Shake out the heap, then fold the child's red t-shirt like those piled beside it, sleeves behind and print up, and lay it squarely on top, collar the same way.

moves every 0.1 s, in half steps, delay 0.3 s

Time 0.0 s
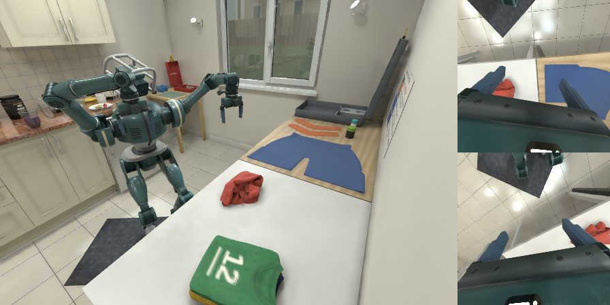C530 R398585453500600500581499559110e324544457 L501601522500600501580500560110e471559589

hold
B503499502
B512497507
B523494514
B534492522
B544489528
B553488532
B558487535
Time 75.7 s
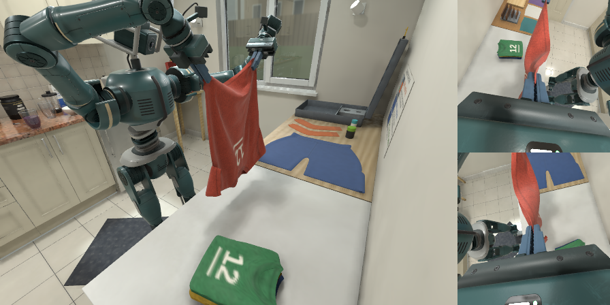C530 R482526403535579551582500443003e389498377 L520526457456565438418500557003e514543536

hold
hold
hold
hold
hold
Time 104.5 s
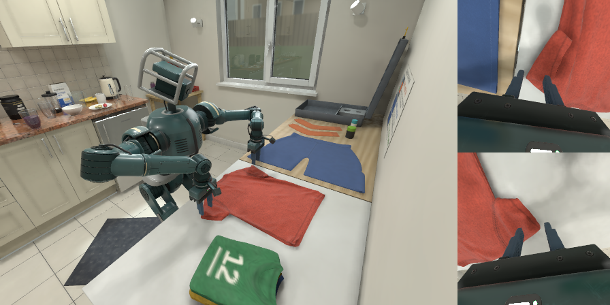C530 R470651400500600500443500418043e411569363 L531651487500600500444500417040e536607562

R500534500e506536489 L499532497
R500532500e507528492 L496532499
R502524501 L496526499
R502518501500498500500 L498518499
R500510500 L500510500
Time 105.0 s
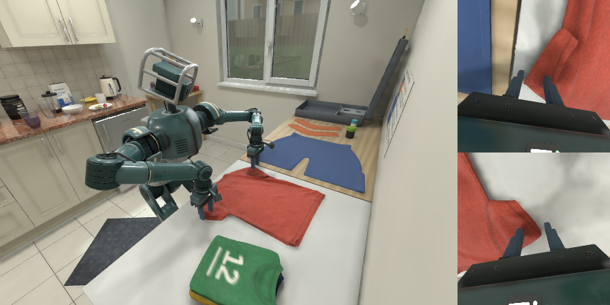C530 R470658400499600500443500418043e413574361 L530658487500600500443500418040e535609562

hold
L500500500
hold
R500500500
hold
R500502500 L500502500
R500504500 L500504500
R500506500 L500506500499500502500
R500506500 L500506500
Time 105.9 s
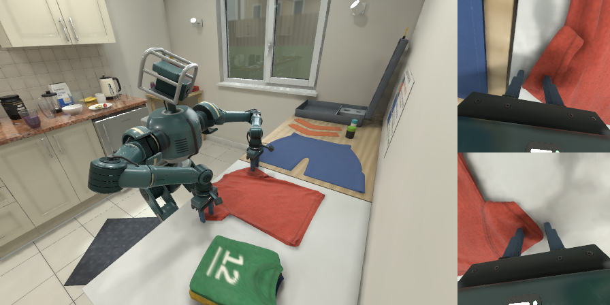C530 R470662400500600500444500417043e414576361 L530662487500600500443500418040e535611562

R500506500 L500506500
R500506500
hold
R500504500500500500493 L500506500500500500494
R501504504 L499506497
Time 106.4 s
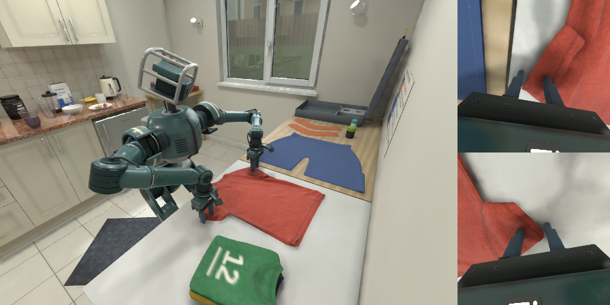C530 R470663400500600500444500417043e415577361 L530663487500600500443499418039e535611562

R503504505499500502491 L497504495501500498488
R504504508 L496504494
R506506508500500500492 L496504494502500501493
R506504508 L496506494
R504504506499500502492 L496506494502500501493
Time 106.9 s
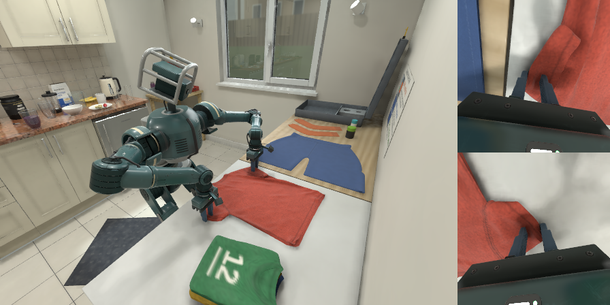C530 R471663401500600500443500418028e415577361 L529663486500600499443499418026e535611562

R506506508 L494504494
R504504506499500502494 L496506494502498501494
R504504508500500500494 L494506494500500500494
R504504506 L496504494
R503506505
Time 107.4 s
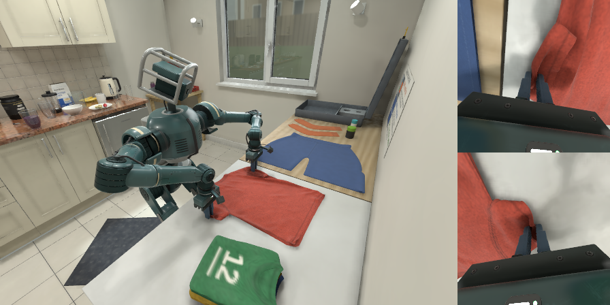C530 R472663403500600500444500417008e418577361 L528663484500600499443499418009e536612560

L499506497
R502504501
hold
hold
L498504499
L497492497503500499500
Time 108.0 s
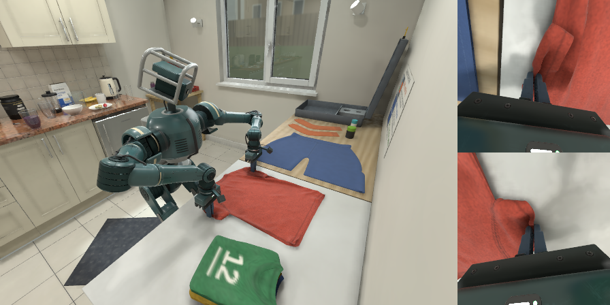C530 R473663404500600500443500418005e420577362 L527663483500600499443500418005e536612558

L495478496506500496500
L494470492508500496500
L493470489508500496500
L490472484506500496500
L487472481506500496500e514484456
L485476476508500496500e517472453
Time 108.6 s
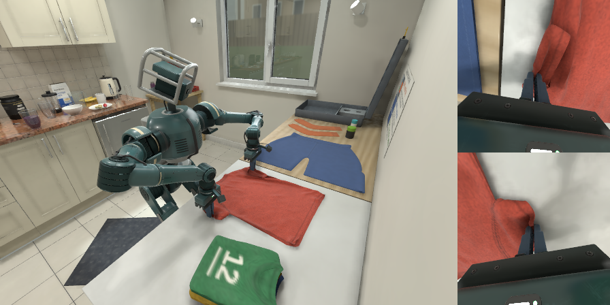C530 R473663404500600500443500418005e420577362 L526659482502600503443503418004e538612555

L483480476508500496500e515470452
L481482473506500496500e513466452
L480486471506500496500e511464447
L481488469506500496500e508466444
L479492468506500496500e505470445
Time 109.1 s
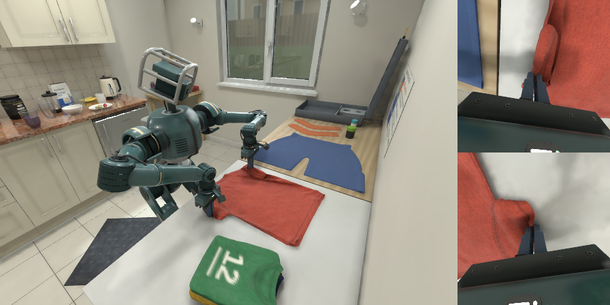C530 R473663404500600500443500417005e420577362 L523652477506599509443511418004e542606543

L477496467505500497500e503468444
L477500467505500497500e499466445
L480506471506500496500e496470446
L480508471508500496500e494478446
L480510471508500496500e492484445
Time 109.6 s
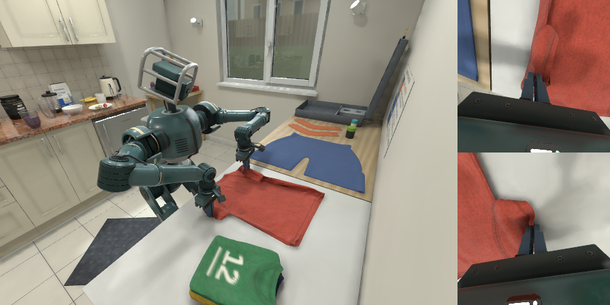C530 R473663404500600500443500417005e420576362 L517649468510598514444518419004e544597528

L481514473506500496500e489478448
L484518478506500496500
L487520481506500496500
L490522484506500496500
L492524487506500496500
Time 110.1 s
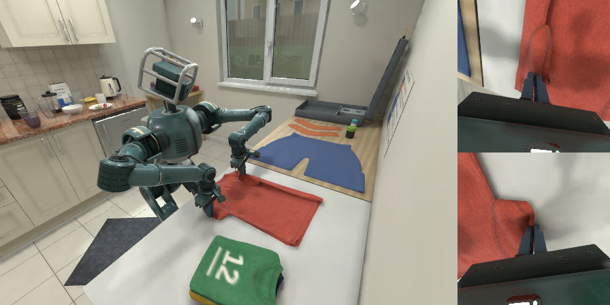C530 R473663404500600500443500417005e420577362 L511651460514597521445525420004e542590513

L493524489506500496500
L496524492505500497500
L499516497503500499500
hold
hold
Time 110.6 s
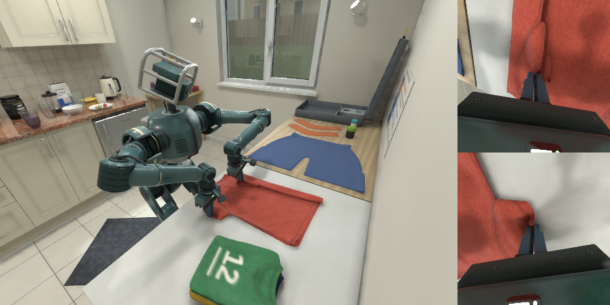C530 R473663404500600500443500417005e420577362 L509657456519595527446532422004e540593503

hold
hold
L497502495
L494502492
L493504489
L494504492
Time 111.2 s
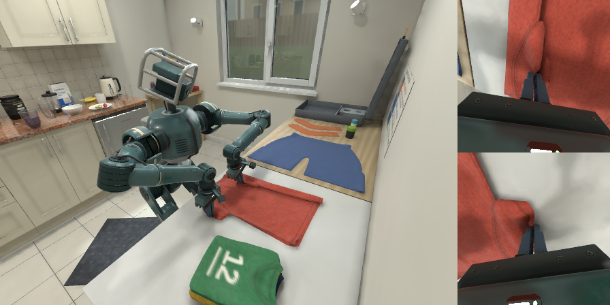C530 R473663404500600500443500417005e420577362 L508659456519594528447534422004e540594502

L497502495
hold
hold
hold
L500500500500500500522
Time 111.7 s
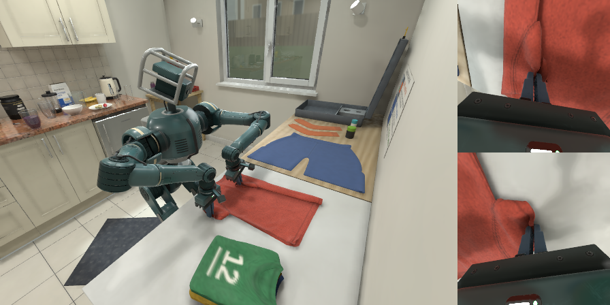C530 R473663404500600500443500417005e420577362 L507660454519594528447534422004e539594500

hold
hold
hold
hold
hold
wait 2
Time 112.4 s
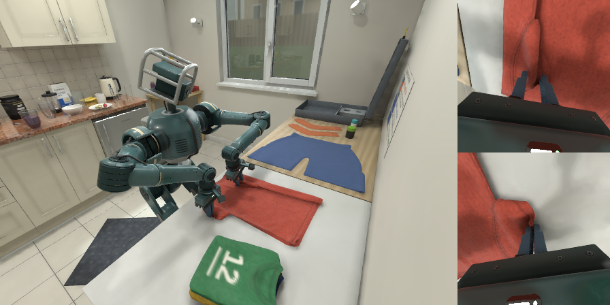C530 R473663404500600500443500417005e420577362 L507660454519594528447534422026e539594500

L496486492
L494470487e490470484
L500456481496500501500e494460494
L509448478491500501504
L528450478482502503500
L545454479473502504506
L555454480469502505500
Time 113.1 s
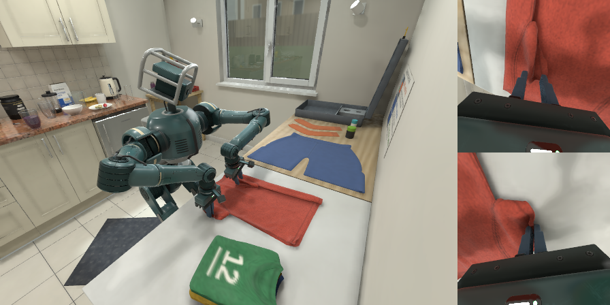C530 R473663404500600500443500417005e420577362 L506654452519595526447533422026e538589498

L557456480469504505500
L560462482470504503500
L565468481472502502500
L569478482482500498500
L571486483489500494503
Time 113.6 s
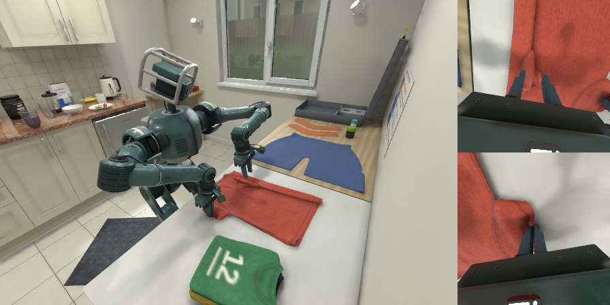C530 R473663404500600500443500417005e420577362 L518641446516599503444512418034e542585512

L575494482492500491500
L577496483494500492500
L576498485494500492500
L576498485495500490500
L577498483495500490500
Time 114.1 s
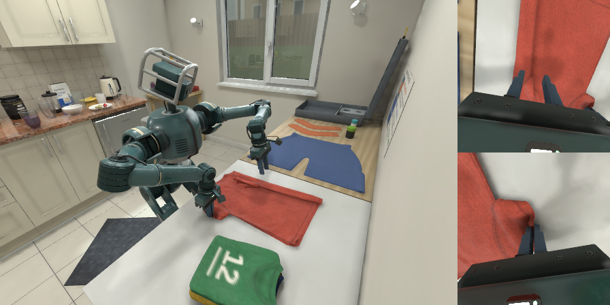C530 R473663404500600500443500418005e420577362 L537635441519597487443500418037e543586522

L575496482494500492500e500500500
L575496482492500491500e499496496
L576496485493500489500
L576496485494500492500
L574496484494500492500
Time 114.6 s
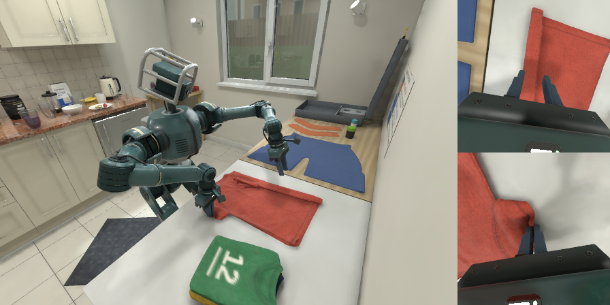C530 R473663404500600500443500417005e420577362 L558634437526595482443500418037e543587522

L559498485494500492500
L541498490496500494500
L523498495
hold
hold
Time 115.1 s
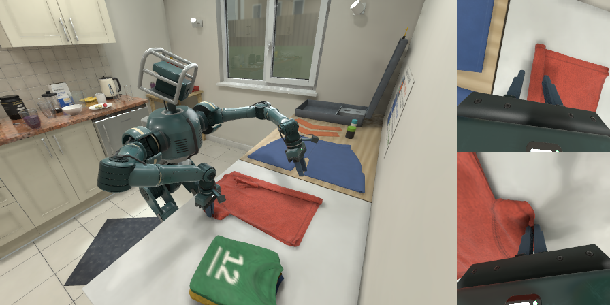C530 R473663404500600500443500417005e420577362 L578633433533591477443500418037e543588519

hold
L502510494500500500494
L506522489500500500484
L508534482501500503500
L510540476501500503489
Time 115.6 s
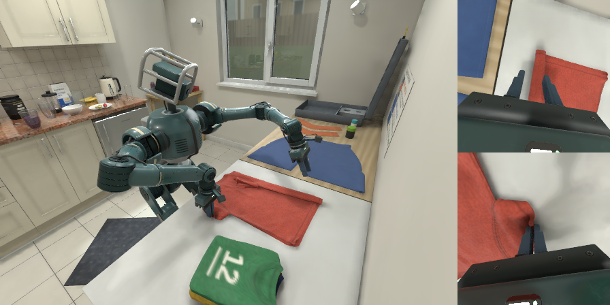C530 R473663404500600500443500417005e420577362 L581633432535591476443500418035e543588518

L511542472501500503500
L513544473503500503488
L512546475
L509548478501500503500
L510548482
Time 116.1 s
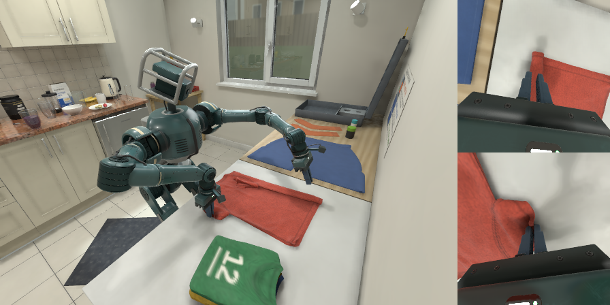C530 R473663404500600500443500418005e420577362 L583643426533592477443500418007e542592512

L509546486
L505538491
L504528495
L503516499
hold
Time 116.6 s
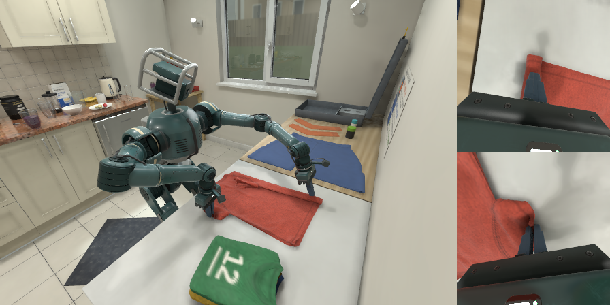C530 R473663404500600500443500417005e420577362 L586656422531593479443500418000e540599503

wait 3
L501504498
L501506498
L500508500
L500508500
L500508500
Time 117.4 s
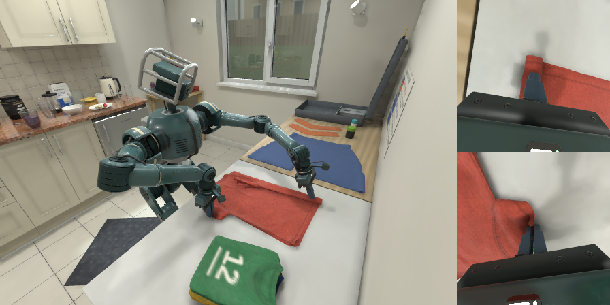C530 R473663404500600500443500417005e420577362 L586659421531592478443500418000e540601502

L501506498
L503506499
L502508501
L500508500
L500508500
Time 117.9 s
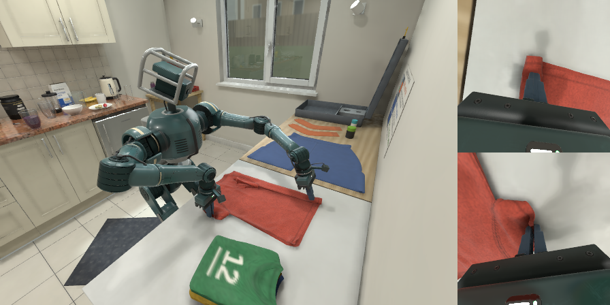C530 R473663404500600500443500417005e420577362 L586661421531592478443500418000e539601501

L501508498
R500500500 L500500500
hold
hold
hold
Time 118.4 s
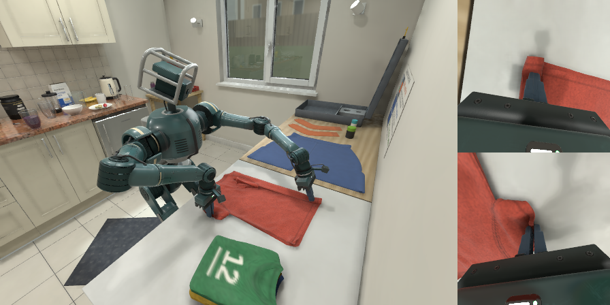C530 R473663404500600500443500417005e420577362 L586662421531592478443500418000e539602501

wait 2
L498500499
L497498497
L497496495
L495498490
L493498489
L493500489
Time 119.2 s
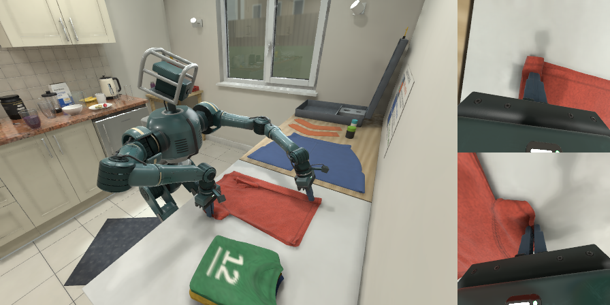C530 R473662404500600500443500418004e420577362 L586661421531593478443500418000e539602501

L493500489
L493500489
L493500489
L493500489
L494500492
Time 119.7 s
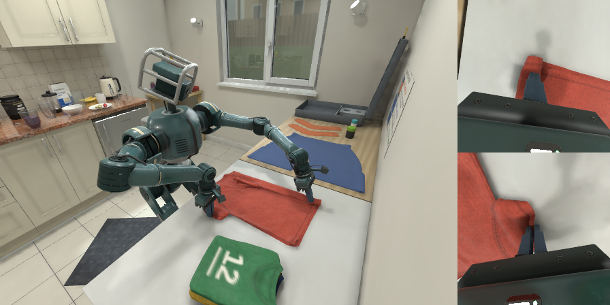C530 R473662404500600500443500418004e420577362 L584661418531593478443500418000e538602499

L496500494
hold
hold
hold
L499492497
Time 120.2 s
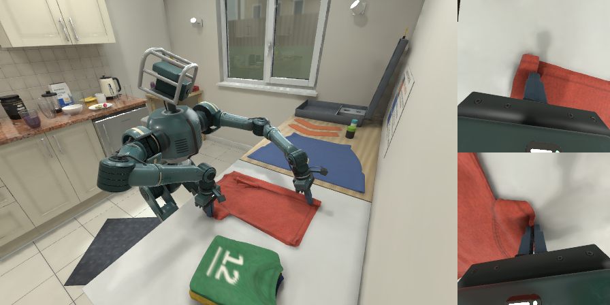C530 R473662404500600500443500418004e420577362 L583661416531593478443500418000e538602497

L497484497500500500510
L492474493500500500507
L488466492500500500512
L483464493
L478466495500500500520
L477466495
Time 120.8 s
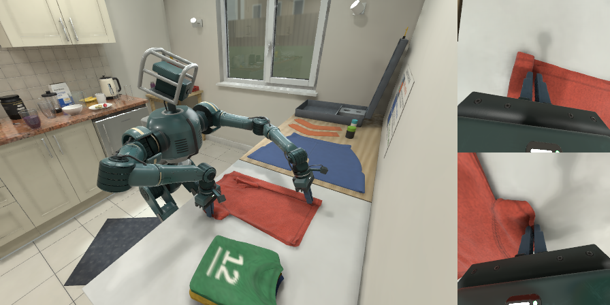C530 R473662404500600500443500418004e420577362 L582658415531593478443500418006e538600497

L478468495500500500507
L483474495
L489482496
L492492498
hold
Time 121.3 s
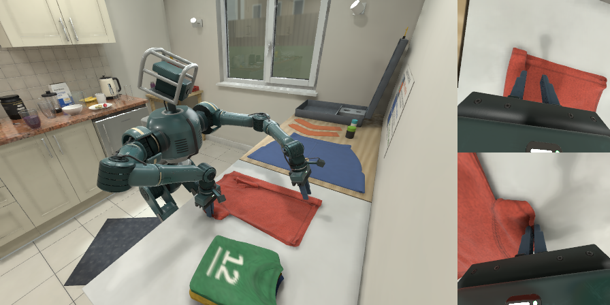C530 R473662404500600500443500418004e420577362 L576648413531592478443500418030e538595497

L500500500
hold
R500498500
R502484501497500501500 L503496505498506499500
R503468503 L505492512496512499500
R506460508497500501500 L507488517494520498500
R505460512497500503500 L508486520492526498503
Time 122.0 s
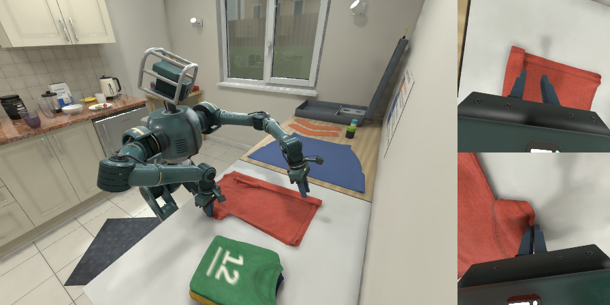C530 R473662404500600500443500418004e420576362 L575646412531592478443500418030e538594497

R510460516497500503500 L509486524490528497500
R513462517497500503500 L509484524490528497500
R514464521 L510484522491528495500
R515466526497500501500 L510484522490528497500
R518468529495500503500 L509484524490528497500
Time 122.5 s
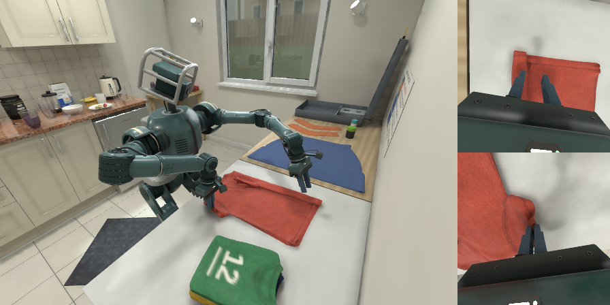C530 R474652407498600497443497418004e421571364 L576642417528590467428497430033e542594508

R520470529 L509484524490528497503
R521474532497500503500e537476529 L507484523492528498500
R524476535e540476532 L509484524492528498500
R525478540497500501500 L509484524490528497500
R525480541497500501500 L509484526490528497500
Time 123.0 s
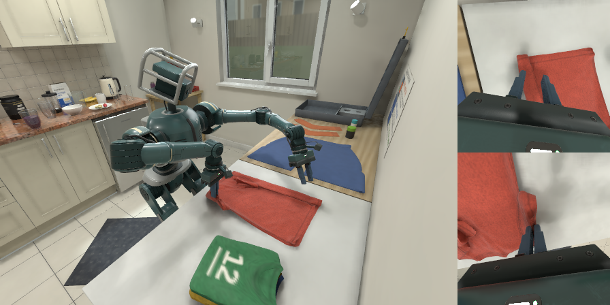C530 R479643414496600494444493418004e428565369 L579638424520586453412495452036e544596521

R526484542497500503500 L507482525490528497500
R528488543497500503500 L507484523490528497503
R528490545497500501500 L507486523491528495500
R528494545497500501500 L509484526491528495500
R530496545497500501500 L507482525492528498500
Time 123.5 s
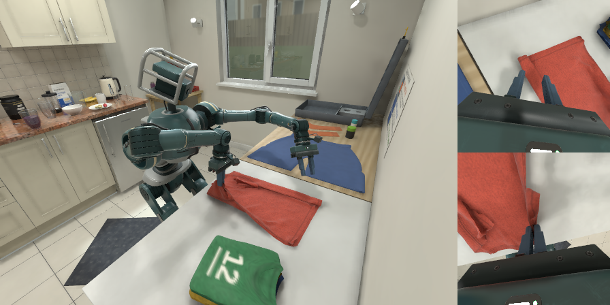C530 R486637424494599491444489418004e440560378 L581633430509581442403495477036e544598530

R530500543497500503500 L507484525492528498500
R528504543 L507484525490528497500
R528506543497500501500 L507484525490526497500
R526510542496500501500 L506486521492522498500
R523512539497500501500 L504490514494516498500
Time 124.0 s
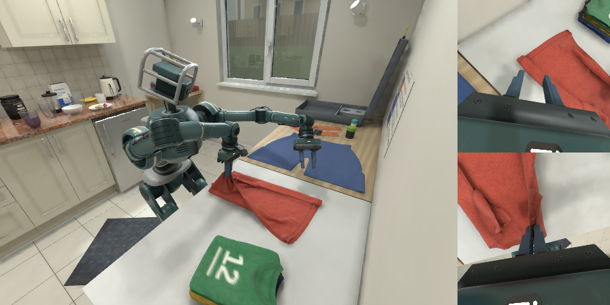C530 R494636436491599488444486418004e451560389 L583629437495576435400497504039e544600534

R514508523 L500496506498508499500
R504502506500500500500
L500500500
hold
R500500500
